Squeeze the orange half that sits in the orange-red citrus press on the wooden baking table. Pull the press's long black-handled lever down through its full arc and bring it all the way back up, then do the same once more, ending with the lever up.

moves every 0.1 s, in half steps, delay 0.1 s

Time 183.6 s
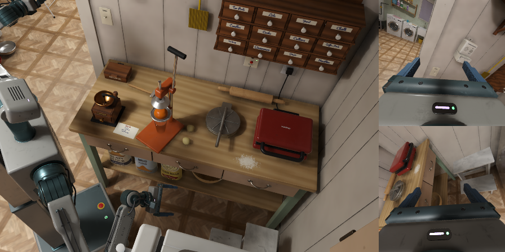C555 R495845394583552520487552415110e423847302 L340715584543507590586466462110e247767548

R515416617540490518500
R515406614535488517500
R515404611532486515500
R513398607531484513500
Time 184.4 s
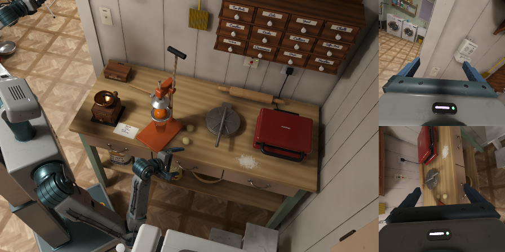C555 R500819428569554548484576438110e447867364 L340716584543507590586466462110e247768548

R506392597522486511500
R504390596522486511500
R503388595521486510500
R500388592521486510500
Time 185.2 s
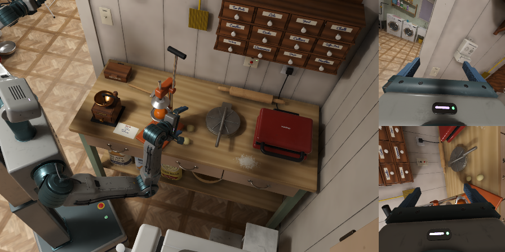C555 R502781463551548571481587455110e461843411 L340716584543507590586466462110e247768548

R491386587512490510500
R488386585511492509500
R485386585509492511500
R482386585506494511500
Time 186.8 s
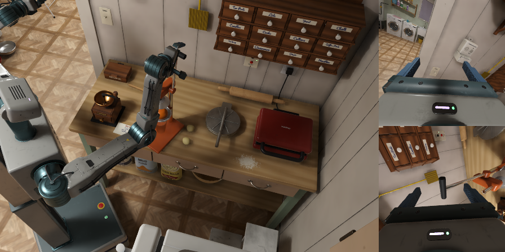C555 R495731503536551578470586458110e457790445 L340716584543507590586466462110e247767548

hold
R498494493
R499494492
hold
hold
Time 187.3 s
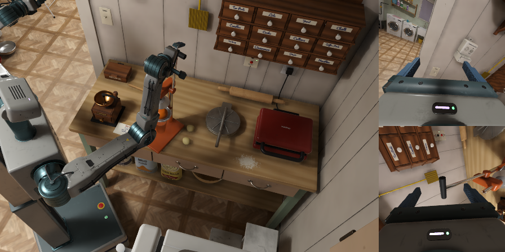C555 R494731503536551578470586458110e457790445 L340716584543507590586466462110e247767548

hold
R509514523493500505461
R521530550488500511460
R528548572483500514460
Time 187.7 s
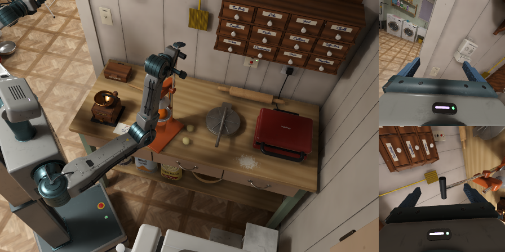C555 R495732504535552578469585457110e457790445 L340715584543507590586466462110e247767548

R531554574483500514500
R523550562485500511460
R519538543488502508479
R510522522
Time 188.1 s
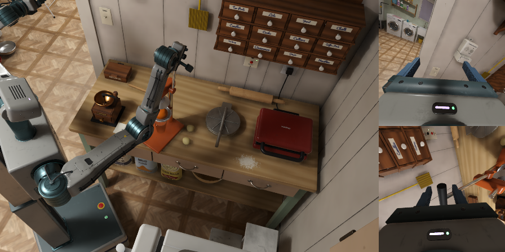C555 R500741517531562572462577449049e454787448 L340716584543507590586466462110e247767548

hold
R500500500500500500500
R498498496500500500460
R498498496500500500460
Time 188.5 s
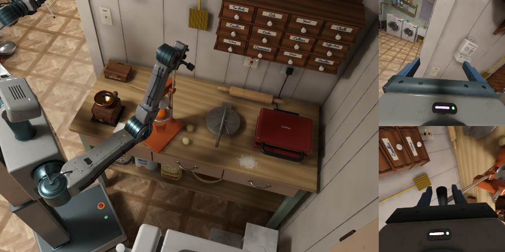C555 R501743519530564570461576447039e453786449 L340716584543507590586466462110e247767548

R498498496500500500471
hold
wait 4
R484494476507500495500
R467490453516498490500
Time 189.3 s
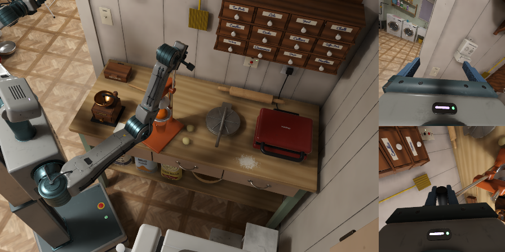C555 R501743519530564570461576447024e453786449 L340716584543507590586466462110e247767548

R445492423524498484500
R426498402530498481500
R418510390532498478500
R417524388532496478500
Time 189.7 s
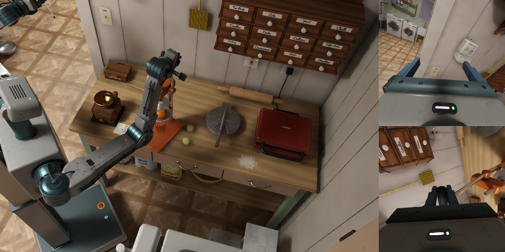C555 R493742508535550579469586459024e453798449 L340716584543507590586466462110e247767548

R421540392532496478500
R425552398532496478500
R428566403534496476500
R434578408534496476500
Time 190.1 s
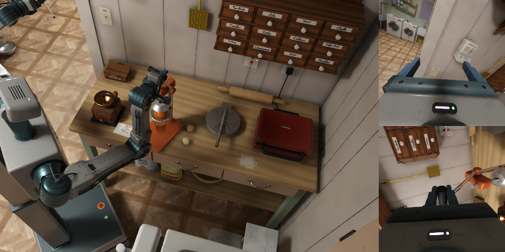C555 R480748491540528588483596477024e451819446 L340716584543507590586466462110e247767548

R440592416534496476500
R448600426531496477500
R454606437530496478500
R464608447528496480500
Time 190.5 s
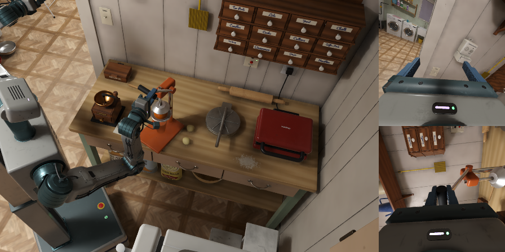C555 R470761478540504592498600497024e442845437 L339716584543507590586466462110e247767548

R472602460527498481500
R481590470523498483500
R487572481517500486500
R492556488512500492500
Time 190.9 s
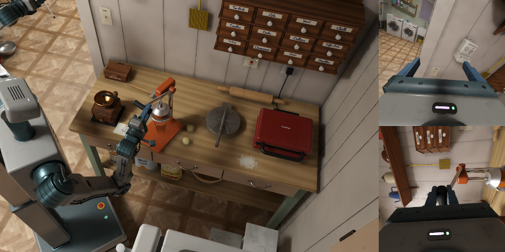C555 R465775471538487591508599511024e425871421 L340715584543507590586466462110e247767548

R498536493507500495500
R500522497
R501516498
hold
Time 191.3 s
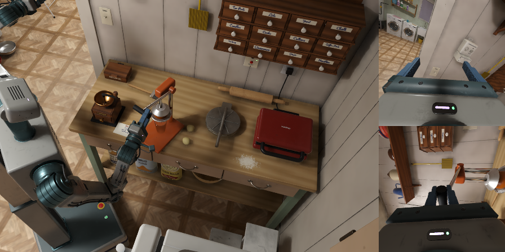C555 R464781470537479590513598518024e415878414 L340715584543507590586466462110e247767548

hold
hold
R501514498
hold
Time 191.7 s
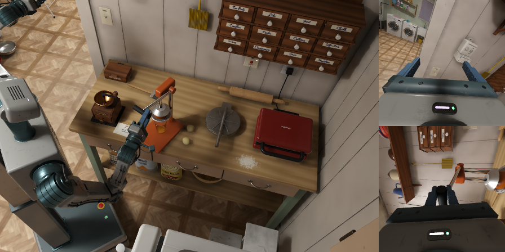C555 R464781470537478590513597518024e415878414 L340716584543507590586466462110e247767548

R501514498499500502500
hold
R501514498
hold
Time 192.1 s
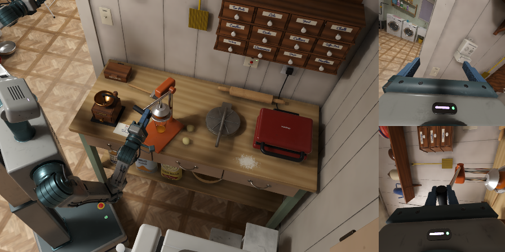C555 R464782470537478590513597518024e415879414 L340716584543507590586466462110e247767548

R501516498
hold
hold
hold
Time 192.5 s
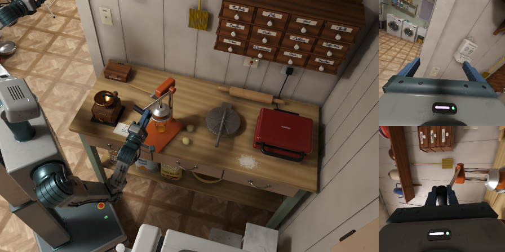C555 R464782470537478590514597518024e414879414 L340715584543507590586466462110e247767548

hold
hold
hold
R505490504492500506500
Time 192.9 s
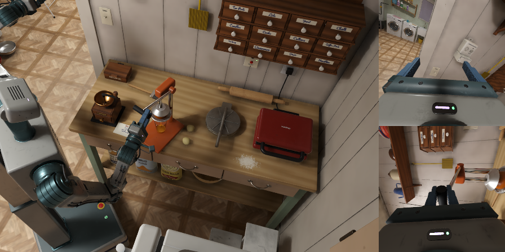C555 R464782470537478590514597518024e414879414 L340715584543507590586466462110e247767548

R511462509484500513500
R520428523473500519500
R530398536469502523500
R542382549466504524500
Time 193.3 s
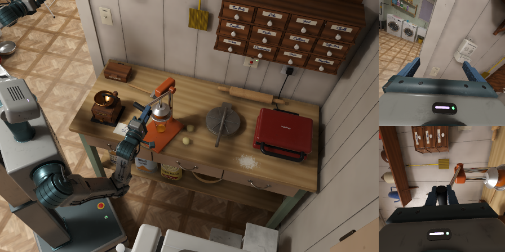C555 R465775471538489592506599509024e423872420 L339715583543507590586466462110e247767548

R548382560465504525500
R556390570465504525500
R562400578465504525500
R569412586465502525500
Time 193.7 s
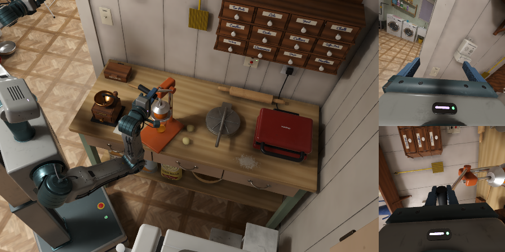C555 R471759479540511591493599491024e443843438 L339715584543507590586466462110e247767548

R573424593465504525500
R577436598465502525500
R580450601466504524500
R580464601468504522500
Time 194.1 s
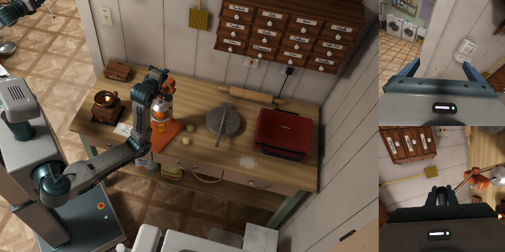C555 R482746494538536585478593470024e451816446 L340715584543507590586466462110e247767548

R577478598469504521500
R567490587473502519500
R558498574478502516500
R544502556484500513500
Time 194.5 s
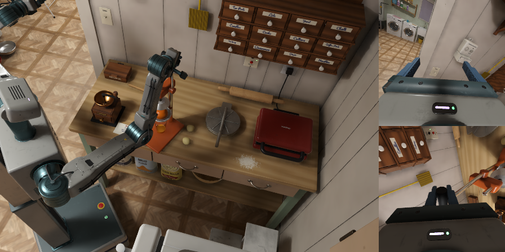C555 R496742512532559574464580452024e453796449 L340716584543507590586466462110e247767548

R533502542488502508500
R522500524
R508496507500500500500
R487492481508500494500
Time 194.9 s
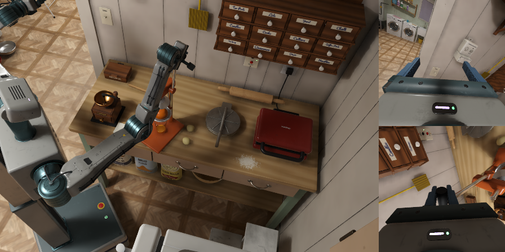C555 R501743519529566569460574446024e453785449 L340715584543507590586466462110e247767548

R470488458518500489500
R445488426526498483500
R426494399532498478500
R415506384534496476500
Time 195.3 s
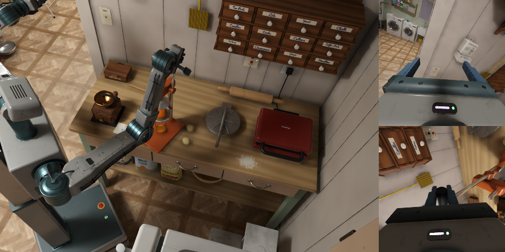C555 R497742513533556576466582454024e453792449 L341716585543507590586466462110e247767548

R414520383534496476500
R418536390534496476500
R422550395534496476500
R428564400534496476500
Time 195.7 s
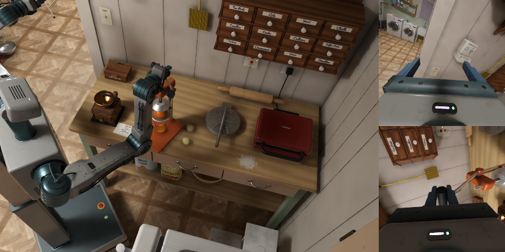C555 R483745495539534586480594472024e452813447 L340716584543507590586466462110e246767548

R431578406534496476500
R439590415532496475500
R445600423532496475500
R453606435531496477500
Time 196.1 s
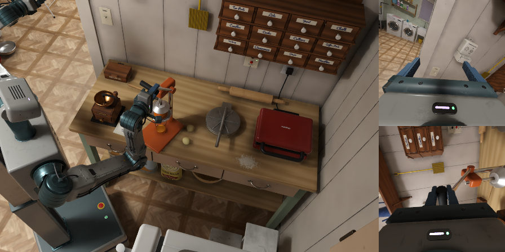C555 R472758480540509591494600492024e445838440 L340716584543507590586466462110e247767548

R462608446530498478500
R472602460527498481500
R481590470523498483500
R487574481516498487500
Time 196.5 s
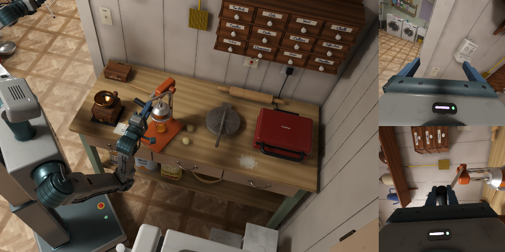C555 R465774472538488592508599510024e429866425 L340716584543507590586466462110e247767548

R493556486512498492500
R498536493507500495500
R500524497
R501520498500500500500
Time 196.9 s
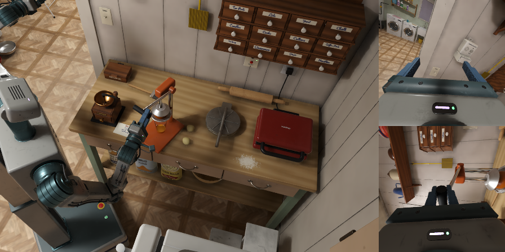C555 R464781470537478590514597518024e415878414 L340716584543507590586466462110e247767548

R501518498
hold
hold
R501518498
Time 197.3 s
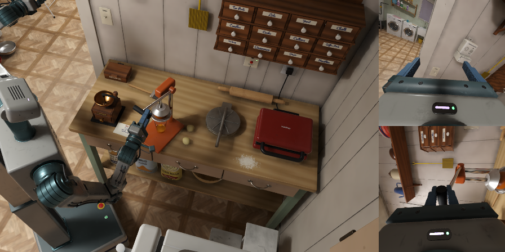C555 R464782470537477590514597519024e414879414 L340716584543507590586466462110e247768549

hold
hold
hold
R501520498
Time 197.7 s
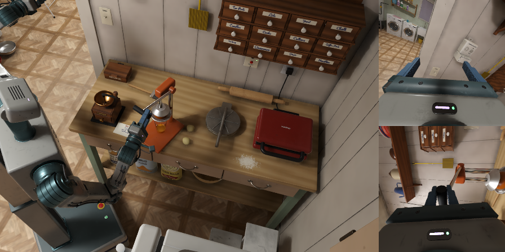C555 R464782470537477590514597519024e414879413 L340716584543507590586466462110e247768549

hold
hold
hold
hold
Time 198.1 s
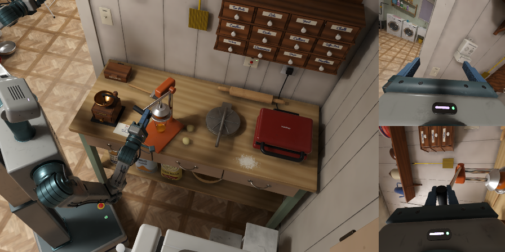C555 R464782470537477590514597519024e414879413 L340716584543507590586466462110e247767548

hold
hold
hold
R506494502491500508500
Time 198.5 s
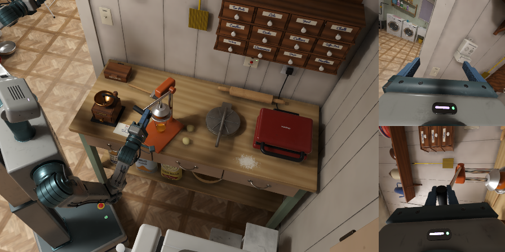C555 R464782470537477590515597519024e414879413 L340716584543507590586466462110e247767548

R511466509483500514500
R520430523475502520500
R531400535469502523500
R542382549465504525500
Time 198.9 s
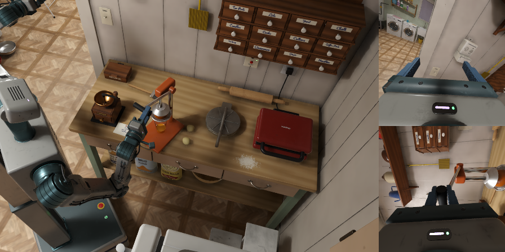C555 R464778471538486591509599512024e422873419 L340715584543507590586466462110e247767548

R548382560464504527500
R556388570464504527500
R562398578464502527500
R569410586465502525500
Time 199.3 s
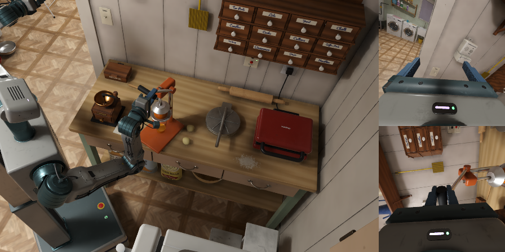C555 R472758481540513591492599489024e443844438 L340715584543507590586466462110e247767548

R573420593465504525500
R578434599465504525500
R581448605465504525500
R581464605466504524500
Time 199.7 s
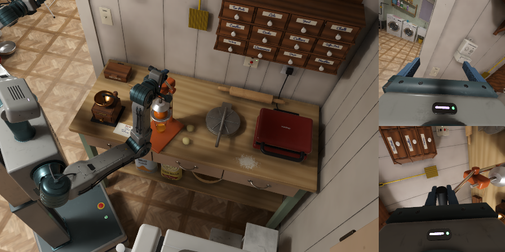C555 R482747494538535586479593471024e451817446 L340715584543507590586466462110e247767548

R578478599469502521500
R570490587473502519500
R559498575477502514500
R545502558482502511500
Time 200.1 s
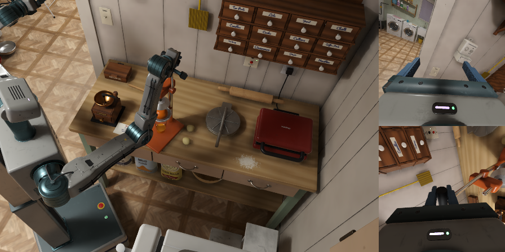C555 R496742512532558575465580452024e454796449 L340716584543507590586466462110e247767548

R533502542488502508500
R522500524
hold
R503496503501500498500
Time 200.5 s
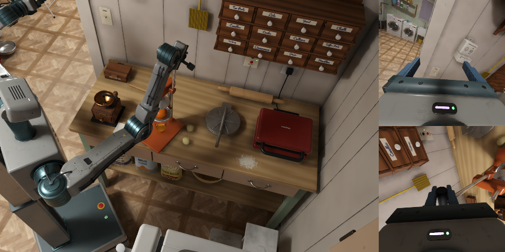C555 R501743519529566569460574446024e453786449 L340715584543507590586466462110e247767548

hold
hold
R503496500504500495540
R501494498507500495540
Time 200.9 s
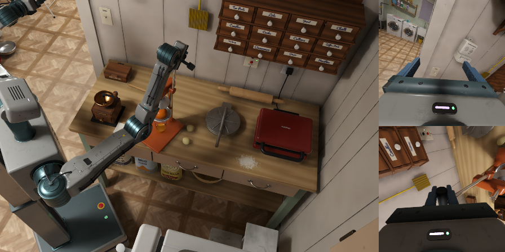C555 R501743519529566569460574446024e453785449 L340715584543507590586466462110e247767548

R498488493508500494540
R494480482509500492540
R481460457513500491540
R471442430517500486540
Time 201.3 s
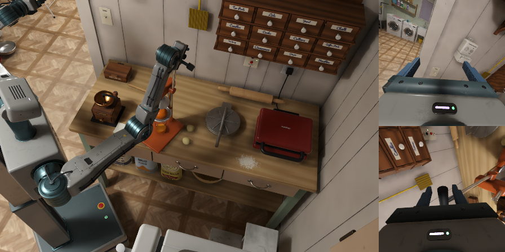C555 R501742518531562572463578449062e453787449 L340716585543507590586466462110e247767548

R459428407522500484540
R454424397523500483500
R456434401522500484500
R461448416519498487500
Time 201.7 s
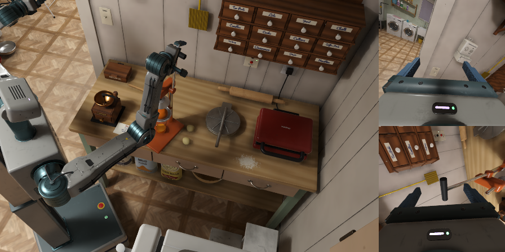C555 R495731504537550579470586459110e456790446 L340715584543507590586466462110e247767548

R475468444512498492500
hold
R493494486501500498500
R497496495
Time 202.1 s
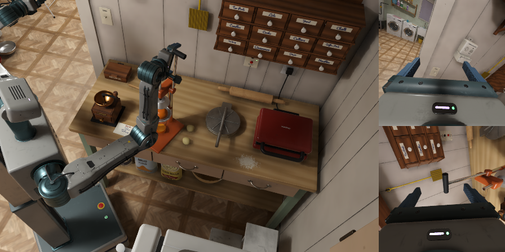C555 R491726496538543582474590465110e459791443 L340716584543507590586466462110e247767548

hold
hold
hold
hold
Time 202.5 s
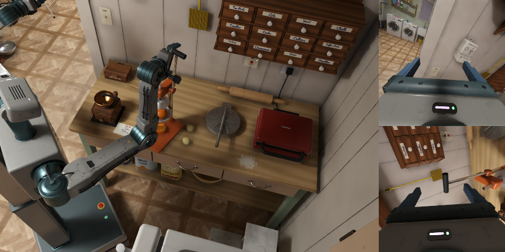C555 R491725496539543582474590465110e459791443 L340716584543507590586466462110e247767548

hold
hold
hold
hold
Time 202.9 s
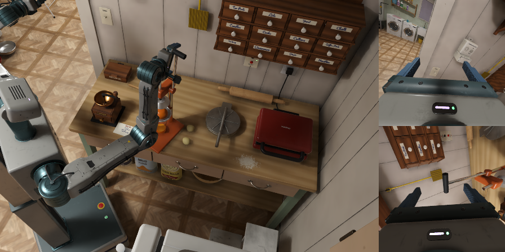C555 R491725496539543582474590465110e459791443 L340716584543507590586466462110e247767548

hold
hold
hold
hold
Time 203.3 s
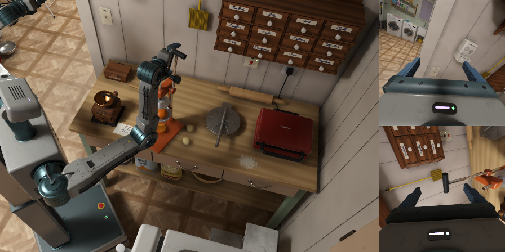C555 R491725496539543582474590465110e459791443 L340716584543507590586466462110e247767548

hold
hold
hold
hold
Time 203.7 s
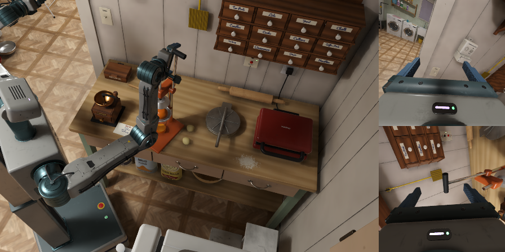C555 R491725496539543582474590465110e459791443 L340716584543507590586466462110e247767548

done
